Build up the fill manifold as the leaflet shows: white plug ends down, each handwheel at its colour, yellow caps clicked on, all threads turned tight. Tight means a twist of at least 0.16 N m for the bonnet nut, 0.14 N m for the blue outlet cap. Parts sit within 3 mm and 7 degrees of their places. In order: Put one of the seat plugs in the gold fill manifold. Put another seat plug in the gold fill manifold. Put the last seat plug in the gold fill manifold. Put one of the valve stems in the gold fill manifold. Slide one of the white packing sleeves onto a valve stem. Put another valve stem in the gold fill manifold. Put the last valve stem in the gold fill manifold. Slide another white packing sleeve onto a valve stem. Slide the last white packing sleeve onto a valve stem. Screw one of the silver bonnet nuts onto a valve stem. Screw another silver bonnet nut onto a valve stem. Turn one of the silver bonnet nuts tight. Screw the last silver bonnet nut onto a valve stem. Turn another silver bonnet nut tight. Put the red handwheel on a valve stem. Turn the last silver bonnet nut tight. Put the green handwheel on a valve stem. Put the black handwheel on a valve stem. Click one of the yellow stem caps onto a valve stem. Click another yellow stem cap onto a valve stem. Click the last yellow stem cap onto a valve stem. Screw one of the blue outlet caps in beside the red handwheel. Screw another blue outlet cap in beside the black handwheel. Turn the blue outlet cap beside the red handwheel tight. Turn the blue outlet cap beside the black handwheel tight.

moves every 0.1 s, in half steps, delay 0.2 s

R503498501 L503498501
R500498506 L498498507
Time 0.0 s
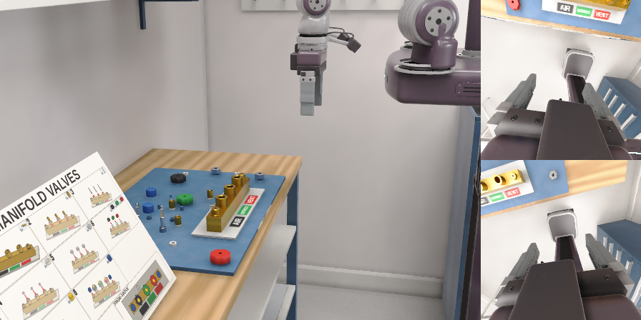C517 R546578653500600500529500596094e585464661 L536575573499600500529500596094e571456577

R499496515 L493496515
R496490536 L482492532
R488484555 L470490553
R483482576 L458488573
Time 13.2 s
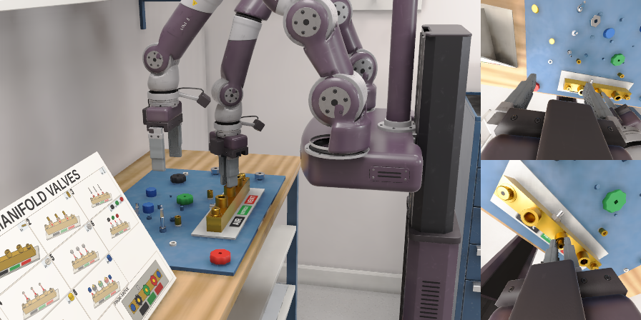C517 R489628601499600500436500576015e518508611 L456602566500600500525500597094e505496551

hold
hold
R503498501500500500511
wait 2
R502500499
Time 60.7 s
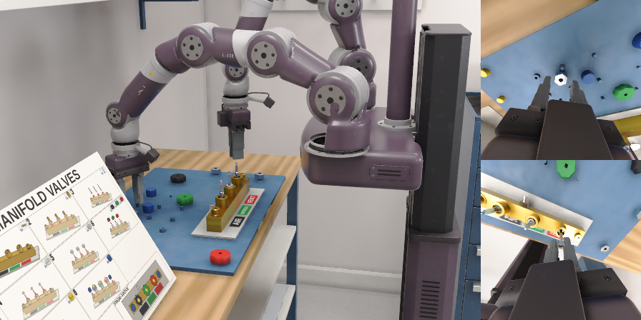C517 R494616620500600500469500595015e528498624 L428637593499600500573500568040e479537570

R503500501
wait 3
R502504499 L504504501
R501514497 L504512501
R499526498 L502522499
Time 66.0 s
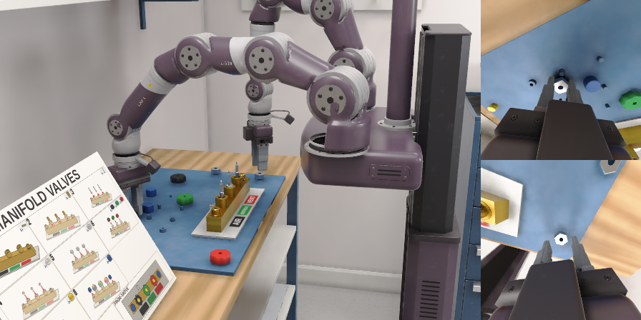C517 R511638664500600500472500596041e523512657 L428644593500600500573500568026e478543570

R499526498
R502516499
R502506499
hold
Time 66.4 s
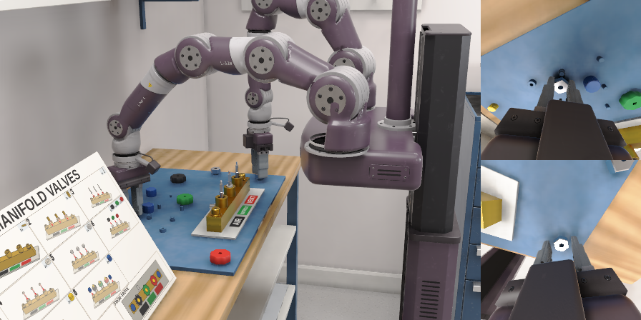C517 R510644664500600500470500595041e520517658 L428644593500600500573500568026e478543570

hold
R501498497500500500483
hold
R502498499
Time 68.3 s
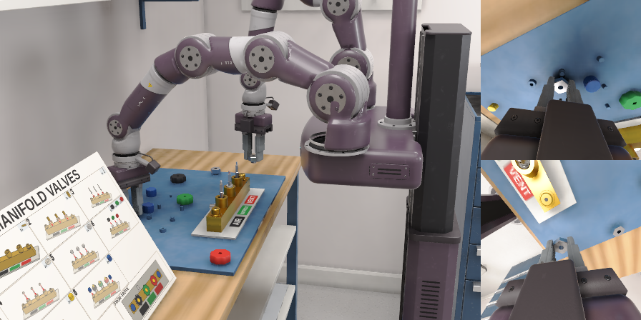C517 R505625650499600501410499544027e527504644 L428644593500600500573500568026e478543570

R474456431497384499500
R474476431497386499500
R473490429498388501500
R476496436498398501500
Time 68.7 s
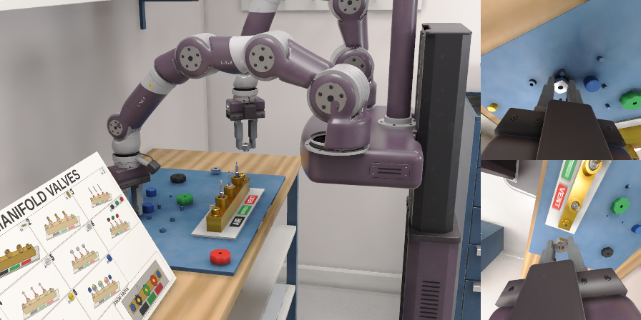C517 R499613635500600501408500461027e534495633 L428644593500600500573500568026e478543570

R481498445498414501500
R488504462498440501500
R495508477498462501500
R498506488498482501500
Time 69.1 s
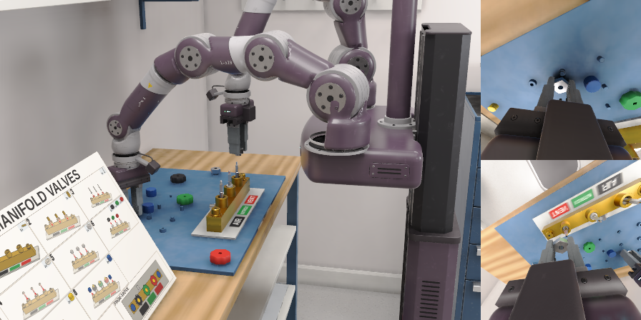C517 R495613622500600501454501411027e532496626 L428644593500600500573500568026e478543570

R499502496498494501500
hold
hold
hold
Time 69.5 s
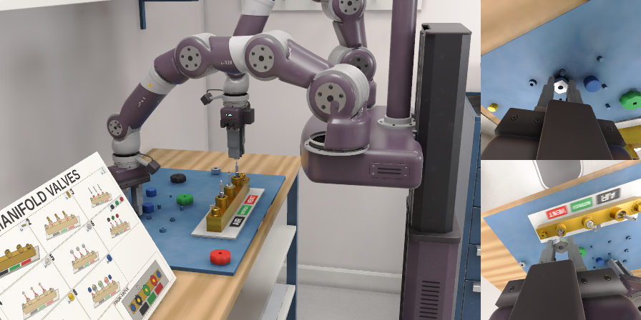C517 R494614620500600500465500406027e530497625 L428644593500600500573500568026e478543570

R504504499e506510500
R504512499
R502522499
R500530500
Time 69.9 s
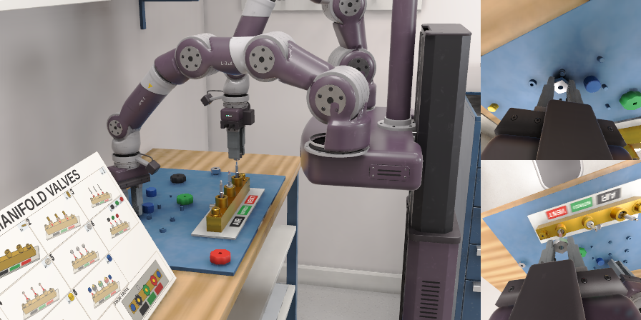C517 R494615620500600500465500406027e530498625 L428644593499600500573500568026e478543570

R502538499
R502536499
R502526499
R502516499
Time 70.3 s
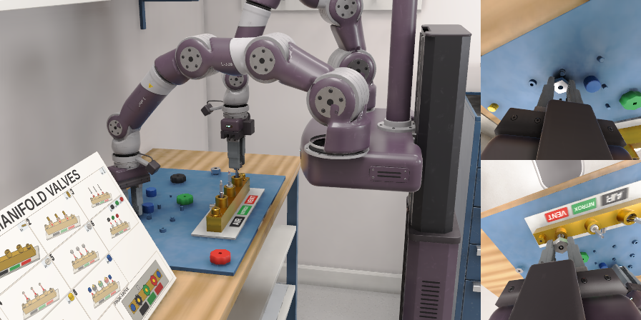C517 R494623620500600500465500406027e526502624 L428644593500600500573500568026e478543570

R504512499
R502510499
hold
hold
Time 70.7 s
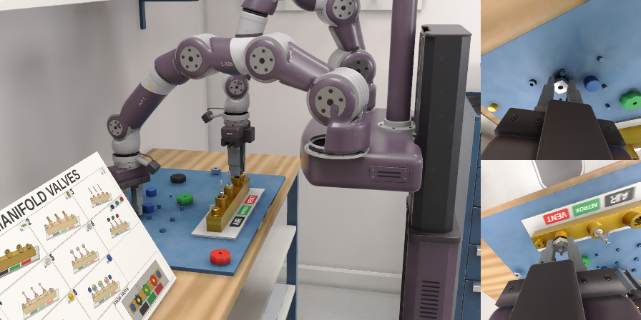C517 R494627620499600500465499406027e523506624 L428644593500600500573500568026e478543570

hold
R502500499500550500504
R502500499500600500500
R502500499500618500500
R502500499500620500500
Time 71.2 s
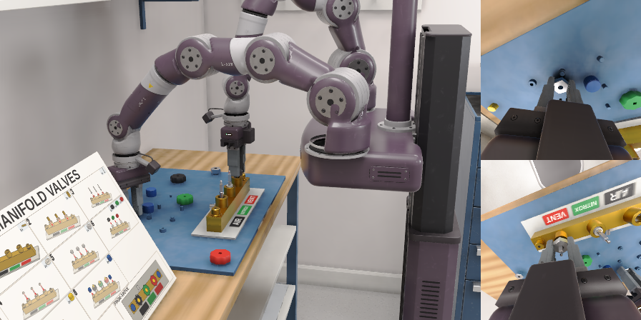C517 R494627620499600500452500412027e523506624 L428644593500600500573500568026e478543570

R502500499500622500500
R502500499500620500500
R502500499500620500500
R504500501500622500500
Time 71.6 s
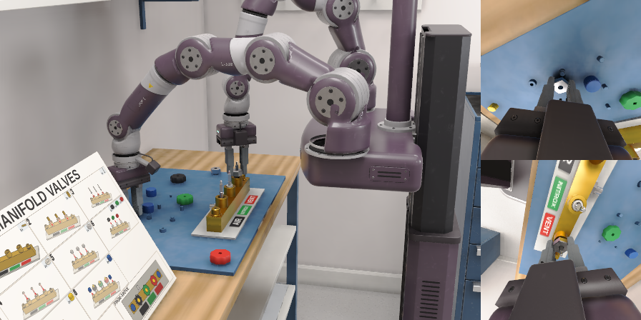C517 R494627620499600500404499471027e523506623 L428644593500600500573500568026e478543570

R504500501498622501500
R504500501498622501500
R504500499500620500500
R504500499500620500500
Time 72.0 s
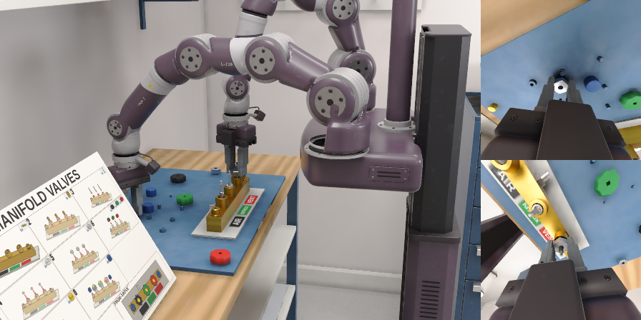C517 R494627620499600500425499566027e523506623 L428644593500600500573500568026e478543570

R504500499498620501500
R504500499498620501500
R504500499498620501500
R504500499498622501500
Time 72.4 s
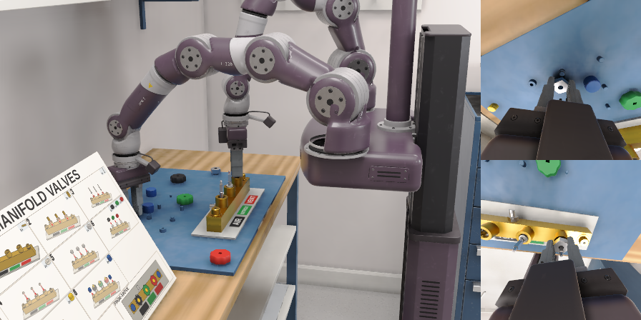C517 R494627620499600500504500600027e523506623 L428644593500600500573500568026e478543570

R504500499498620501500
R504500499498620501500
R504500499498620501500
R504498499498620501500
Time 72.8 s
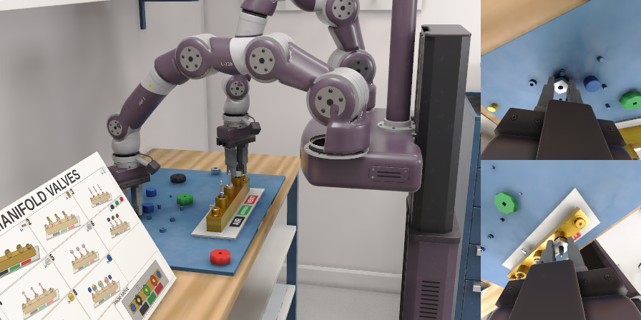C517 R494627620499600500574500567027e523506623 L428644593500600500573500568026e478543570

R504498499498620501500
R504498499498622501500
R504498499500622500500
R502498499500612500500
